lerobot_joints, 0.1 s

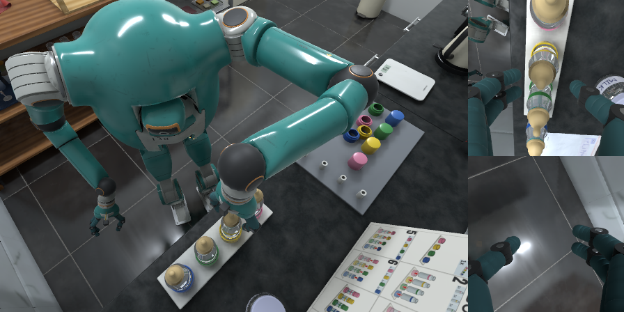R joints -18 24 -21 92 149 45 -36, 148 -386 465, 35 -37 -86, -15 -93 34, 61, tips 0 -39 145, 12 39 146, -12 39 146. L joints 107 48 -69 104 -82 93 104, 447 50 978, 0 -2 -100, 92 40 -1, 57, tips 0 37 145, 12 -37 146, -12 -37 146. Torso joints 439. Base. Camera 598 -35 1536, -46 23 -86, 41 91 3
{"right_j1.pos": -18.1, "right_j2.pos": 24.3, "right_j3.pos": -21.0, "right_j4.pos": 92.2, "right_j5.pos": 148.7, "right_j6.pos": 44.7, "right_j7.pos": -36.4, "right_grip.pos": 48, "right_thumb_x.pos": 0.0, "right_thumb_y.pos": -39.5, "right_thumb_z.pos": 145.5, "right_index_x.pos": 11.5, "right_index_y.pos": 38.7, "right_index_z.pos": 146.1, "right_middle_x.pos": -11.5, "right_middle_y.pos": 38.7, "right_middle_z.pos": 146.1, "left_j1.pos": 106.6, "left_j2.pos": 47.9, "left_j3.pos": -68.8, "left_j4.pos": 103.9, "left_j5.pos": -82.2, "left_j6.pos": 92.9, "left_j7.pos": 103.5, "left_grip.pos": 45, "left_thumb_x.pos": 0.0, "left_thumb_y.pos": 37.2, "left_thumb_z.pos": 145.3, "left_index_x.pos": 11.5, "left_index_y.pos": -36.7, "left_index_z.pos": 146.4, "left_middle_x.pos": -11.5, "left_middle_y.pos": -36.9, "left_middle_z.pos": 146.4, "t1.pos": 439.2, "forward.pos": 0.0, "left.pos": 0.0, "turn_left.pos": 0.0}

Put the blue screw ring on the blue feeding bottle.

{"right_j1.pos": -18.2, "right_j2.pos": 24.3, "right_j3.pos": -21.0, "right_j4.pos": 92.2, "right_j5.pos": 148.7, "right_j6.pos": 44.7, "right_j7.pos": -36.4, "right_grip.pos": 48, "right_thumb_x.pos": 0.0, "right_thumb_y.pos": -39.3, "right_thumb_z.pos": 145.1, "right_index_x.pos": 11.5, "right_index_y.pos": 39.0, "right_index_z.pos": 146.1, "right_middle_x.pos": -11.5, "right_middle_y.pos": 39.0, "right_middle_z.pos": 146.1, "left_j1.pos": 107.7, "left_j2.pos": 48.4, "left_j3.pos": -68.0, "left_j4.pos": 103.7, "left_j5.pos": -80.9, "left_j6.pos": 94.0, "left_j7.pos": 103.4, "left_grip.pos": 45, "left_thumb_x.pos": 0.0, "left_thumb_y.pos": 37.7, "left_thumb_z.pos": 145.3, "left_index_x.pos": 11.5, "left_index_y.pos": -36.7, "left_index_z.pos": 146.8, "left_middle_x.pos": -11.5, "left_middle_y.pos": -36.0, "left_middle_z.pos": 146.4, "t1.pos": 439.2, "forward.pos": 0.0, "left.pos": 0.0, "turn_left.pos": 0.0}
